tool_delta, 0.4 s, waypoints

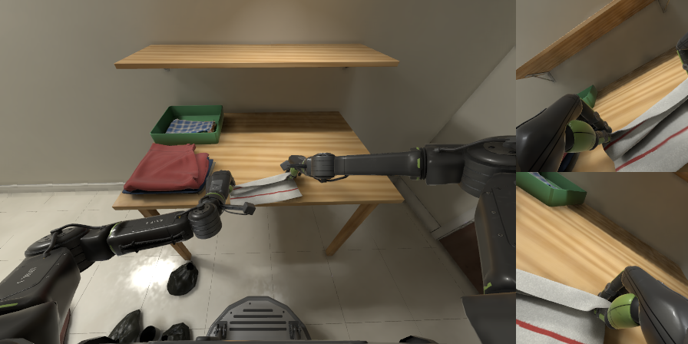R 124 507 467, -17 98 11, -10 -13 99, 0, tips 14 42 124, 20 52 126, 2 47 125, -13 47 121, -27 49 109. L -95 474 392, 11 83 54, 8 53 -84, 0, tips 15 -43 125, 22 -51 126, 4 -47 126, -13 -47 122, -28 -49 109. Base. Head 0 46. Camera 533, 0 72 70, 100 0 0

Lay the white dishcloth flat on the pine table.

R500500500500500500500t505527487i499482492m503491495r500500500l500501500 L501473503487500497500t503468485i497519492m501508495r500500500l500500500
